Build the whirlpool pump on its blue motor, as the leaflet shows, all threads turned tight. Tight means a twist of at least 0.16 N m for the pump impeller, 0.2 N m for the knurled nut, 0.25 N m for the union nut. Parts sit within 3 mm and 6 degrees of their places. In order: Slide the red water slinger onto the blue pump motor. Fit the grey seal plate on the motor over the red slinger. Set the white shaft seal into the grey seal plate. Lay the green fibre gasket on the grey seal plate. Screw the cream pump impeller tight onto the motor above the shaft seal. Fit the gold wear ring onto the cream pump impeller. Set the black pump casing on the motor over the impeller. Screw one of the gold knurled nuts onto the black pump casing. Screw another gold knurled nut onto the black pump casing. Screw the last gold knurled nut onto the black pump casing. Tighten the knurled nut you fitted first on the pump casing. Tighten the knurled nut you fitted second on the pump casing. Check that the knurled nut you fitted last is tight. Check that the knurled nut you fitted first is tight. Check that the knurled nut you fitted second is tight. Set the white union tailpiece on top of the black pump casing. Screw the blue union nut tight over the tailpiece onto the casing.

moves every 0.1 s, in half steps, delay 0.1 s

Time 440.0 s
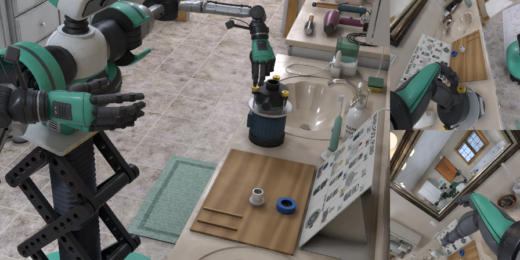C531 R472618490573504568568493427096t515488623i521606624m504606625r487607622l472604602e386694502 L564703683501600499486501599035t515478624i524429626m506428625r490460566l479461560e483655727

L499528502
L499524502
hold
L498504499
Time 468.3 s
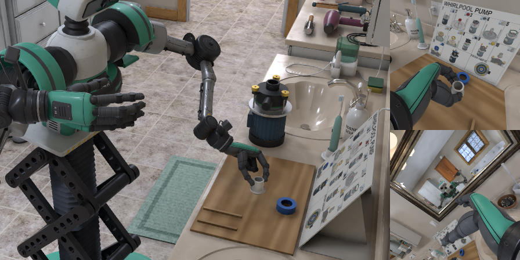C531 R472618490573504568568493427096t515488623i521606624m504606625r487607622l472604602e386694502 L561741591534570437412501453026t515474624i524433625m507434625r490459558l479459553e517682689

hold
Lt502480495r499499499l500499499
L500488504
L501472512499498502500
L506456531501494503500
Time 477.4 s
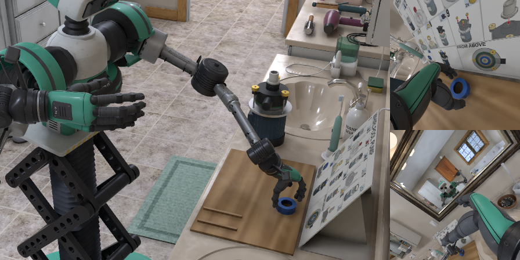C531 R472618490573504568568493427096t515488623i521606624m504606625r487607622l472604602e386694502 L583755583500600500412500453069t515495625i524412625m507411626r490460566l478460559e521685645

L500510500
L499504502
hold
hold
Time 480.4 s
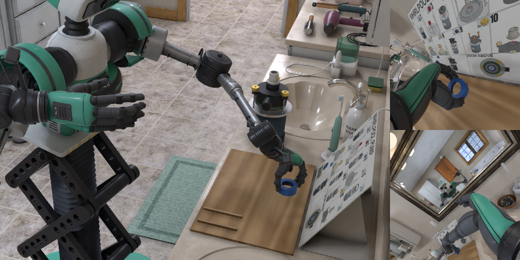C531 R472618489573504568568493427096t515488623i521606624m504606625r487607622l472604602e386694501 L583738588501600500410501456052t514488624i524422625m506421625r490458556l478458551e525679655

L497436597499518502500
L496436599499518502500
L497436597500518500500
L499434598500520500500
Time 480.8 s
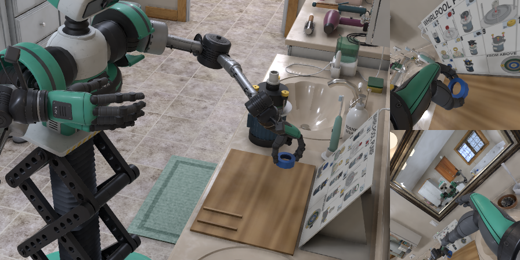C531 R472618490573504568568493427096t515488623i521606624m504606625r487607622l472604602e386694501 L582727605501600499406501466052t514488624i524422625m506421625r490457556l478458551e525674673

L499434598501520503500e468456604
L499434598501520503500e462452597
L497436597499520502500
L496436599499518502500
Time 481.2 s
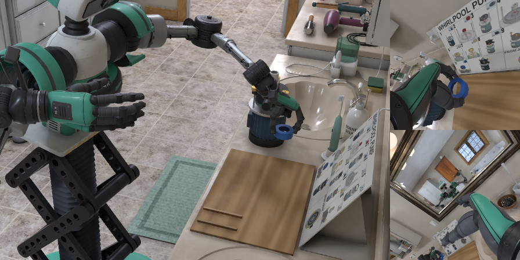C531 R472618490573504568568493427096t515488623i521606624m504606625r487607622l472604602e386694502 L582714625501600500402501480052t514488624i524422625m506421625r490457556l478458551e519666694

L499434598500518500500
L499434598500520500500
L499436598500520500500
L498438600499518502500
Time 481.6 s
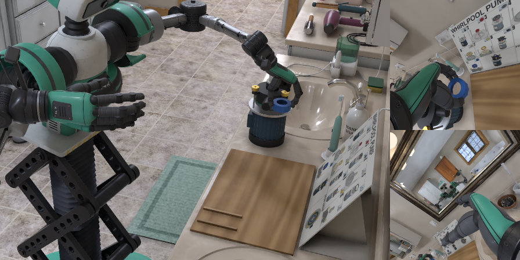C531 R472618490573504568568493427096t515488623i521606624m504606625r487607622l472604602e386694501 L581700645501600499400501494052t514488624i524422625m506421625r490457556l478458551e507658711

L498448604499520502500
L498456608500520500500
L497468610500520500500
L497478610500518500500
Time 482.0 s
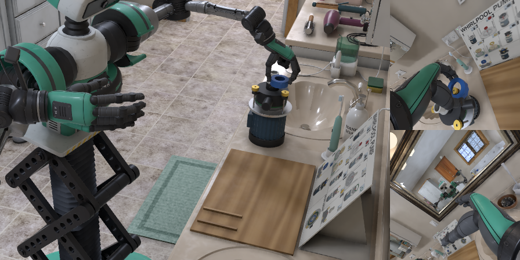C531 R472618490573504568568493427096t515488623i521606624m504606625r487607622l472604602e386694501 L581690669501600499400501509052t514488624i524422625m506421625r490457556l478458551e489651724

L498490604500516500500
L498496589500514500500e458496516
L499508561499510502500
L500516535502506501500
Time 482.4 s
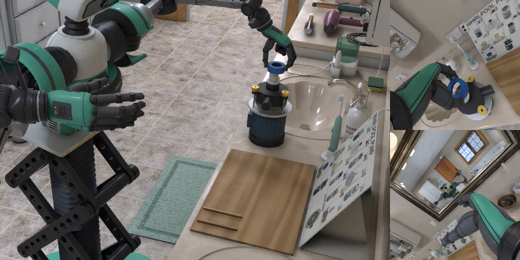C531 R472618490573504568568493427096t515488623i521606624m504606625r487607622l472604602e386694501 L580688686501600499402502519052t514488624i524422625m506421625r490457556l478458551e481649727

L500514515502502501500
L500504504
hold
L498500499
hold
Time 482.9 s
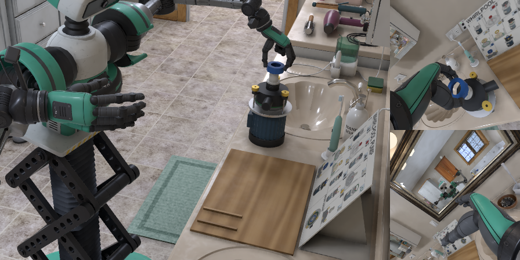C531 R472618490573504568568493427096t515488623i521606624m504606625r487607622l472604602e386694501 L580690689501600499402501520052t514488624i524422625m506421625r490457556l478458551e479649728

L496506500499500497500
L494514499497500497500
L496526500
L498534499
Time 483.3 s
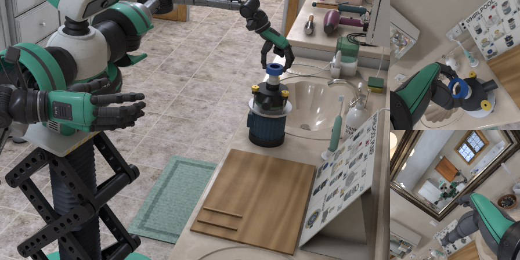C531 R472618490573504568568493427096t515488623i521606624m504606625r487607622l472604602e386694501 L580693689502600498402503520052t514488624i524422625m506421625r490457556l478458551e477649728

L500540500
L500538500
L500530500
L500522500500504500500
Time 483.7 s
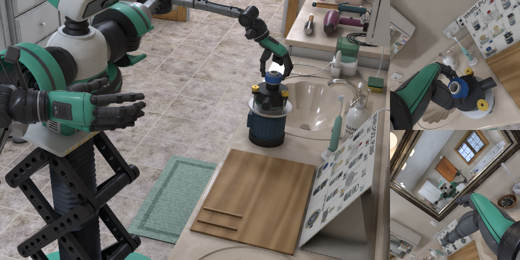C531 R472618490573504568568493427096t515488623i521606624m504606625r487607622l472604602e386694501 L580700689502600498402502520052t514488624i524422625m506421625r490457556l478458551e477649728

L498510499500520500500
L498504499500540500500
L496500498500564500500
L496500498500582500500
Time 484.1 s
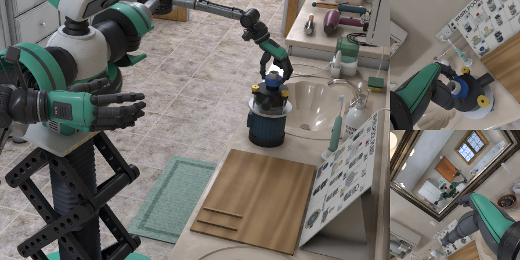C531 R472618490573504568568493427096t515488623i521606624m504606625r487607622l472604602e386694501 L580702689502600498408503538052t514488624i524422625m506421626r490457556l478458551e478649728

L497502497502594501500
L495500496502606501500
L495500498502616501500
L496500498500620500500
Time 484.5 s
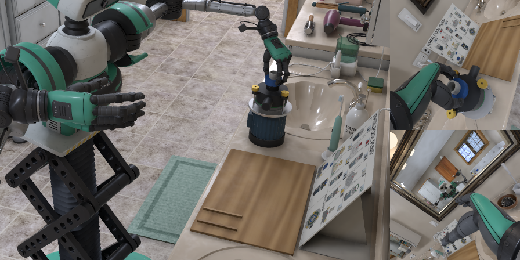C531 R472618490573504568568493427096t515488623i521606624m504606625r487607622l472604602e386694501 L579702689501600499462502592051t513488624i524423625m506421626r490457556l478458551e490654723

L496498498502620501500t504473495
L495498498502620501500
L495498498502598501500e581504426
L495496498502554501500
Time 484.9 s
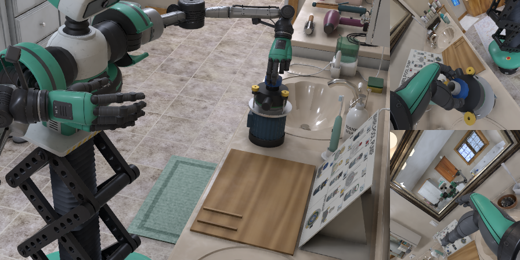C531 R472618490573504568568493427096t515488623i521606624m504606625r487607622l472604602e386694501 L578703689501600498532502595051t514490624i523424625m506423625r490457556l478458551e505656712

L496496498504518502500i499510498m501510497
hold
hold
hold
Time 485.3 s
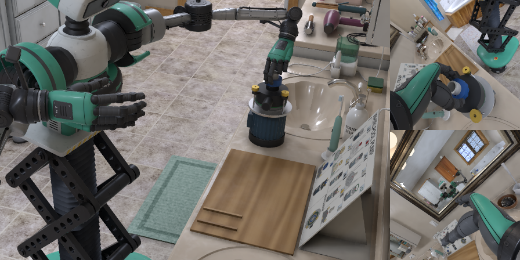C531 R472618490573504568568493427096t515488623i521606624m504606625r487607622l472604602e386694501 L578703689500600498546501589052t515491624i523425625m506423625r490457556l478458551e511656706

L501496503501498498500t501483499i499506499m500506499
L506498507502496496500t500498500i500501500m500501500
L504498506502492496500t500501500i500499500m500499500
L503498503503480499500t500503500
L503500503503444499500t500503500i499500500m500500499
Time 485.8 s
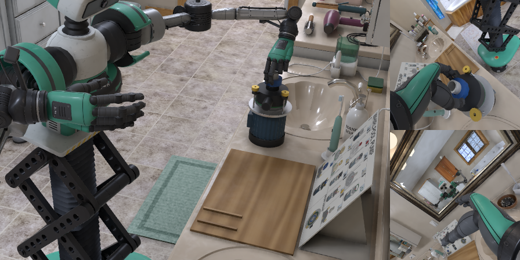C531 R472618489573504568568493427096t515488623i521606624m504606625r487607622l472604602e386694501 L579703689502600499544501590055t515491624i524422626m506420626r490457556l478458551e511656707

L503502503500408500500t500503500i499499500m500499500
L498500505498388499500t500505500i499492500m500493500r500501502l500501501
L497500503498382499500t500501500i499492500m500493500r500502506l501502505
L497500501499382497500t500499500i500493499m500494499r500501504l500501503
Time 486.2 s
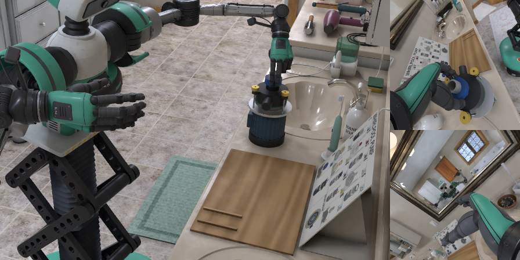C531 R472618490573504568568493427096t515488623i521606624m504606625r487607622l472604602e386694501 L579703689501600500492500600062t515494624i524418626m506417626r490457556l478458551e498655718

L499500497499384497500i500499500m500498500r500503504l501501506e409486543
L499500497497392497500t500498500m500501500r500502504
L501498498497400497500i500502500l501501504
L500498500499406497500
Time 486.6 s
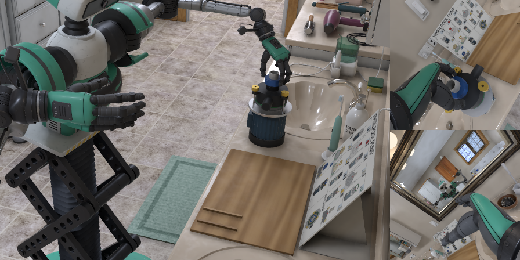C531 R472618490573504568568493427096t515488623i521606624m504606625r487607622l472604602e386694501 L579703689501600500423500564066t515494624i523413626m506412625r490460562l478460557e481652727

L501498498499408497500r500500502
L502498496499406497500
L501498498500398500500
L503498499500390500500r500499501
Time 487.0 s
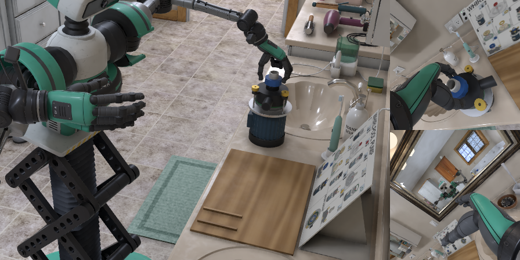C531 R472618490573504568568493427096t515488623i521606624m504606625r487607622l472604602e386694501 L579703689501600499400501504065t515493624i523414625m506413625r490461565l479461559e478648728

L504498500501386498500
L504498500501384498500
L503498499501384498500
L501498498502390501500
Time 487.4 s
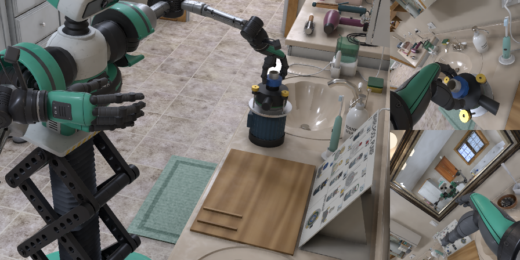C531 R472618490573504568568493427096t515488623i521606624m504606625r487607622l472604602e386694501 L579703689502600498434500425064t515493624i523414625m506413625r490460566l479461559e494653721

L500498500502428501500
hold
hold
L498498499501500503500
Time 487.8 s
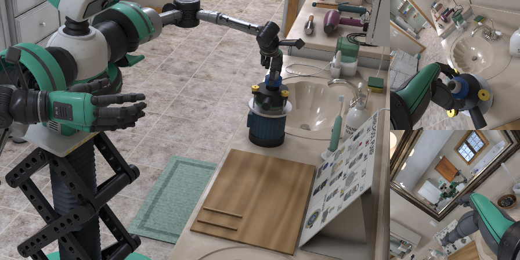C531 R473618489573504568568493427096t515488623i521606624m504606625r487607622l472604602e386694501 L579703689503600499470500405064t515493624i523414625m506413625r490460566l479461559e501657716

L498500499
hold
hold
hold
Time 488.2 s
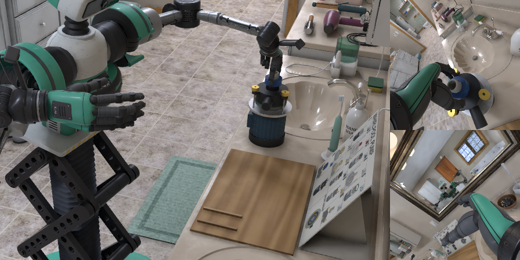C531 R472618490573504568568493427096t515488623i521606624m504606625r487607622l472604602e386694501 L579703689502600499470500405064t515493624i523414625m506413625r490460566l479461559e502657715

L500498500500504500500t500495500i500505500m500505500
L500498500502508501500
L500500500501514503500i500505500m500505500
L500500500501526503500t500496500i501500500m500505500
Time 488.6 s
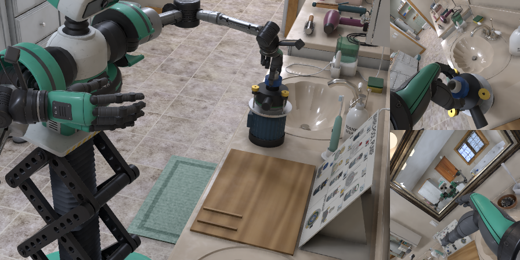C531 R472618490573504568568493427096t515488623i521606624m504606625r487607622l472604602e386694501 L579702689501600500467501406057t515489624i523417625m506417626r490460566l479461559e501657716

L500500500500558500500t500496500m500500499
L500500500500592500500t499500500i500501500m500501500
L498500499497610501500t500494500i499504500m500504499r500500499e416468548
L497500501497612501500t501488499i499507500m500507499r500500497l500500497
